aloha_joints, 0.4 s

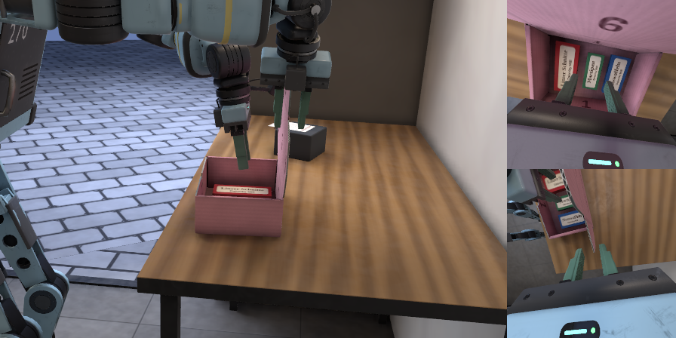R joints 99 29 -79 52 96 -88 -66, 626 -245 244, -1 27 -96, 100 -2 -2, 29. L joints 87 -5 -86 56 63 -79 60, 551 -68 114, 19 -1 -98, -6 -100 0, 49. Torso joints 488. Base. Camera 548 -1223 480, 2 95 -32, 100 0 5
[1.518, -0.096, -1.497, 0.982, 1.094, -1.386, 1.047, 0.45, 1.736, 0.510, -1.383, 0.909, 1.676, -1.541, -1.152, 0.27, 0.488, 0.000, 0.000, 0.000]

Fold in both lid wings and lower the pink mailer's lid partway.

[1.576, 0.238, -1.408, 1.380, 1.197, -1.315, 0.625, 0.39, 1.733, 0.509, -1.384, 0.903, 1.677, -1.540, -1.157, 0.27, 0.489, 0.000, 0.000, 0.000]
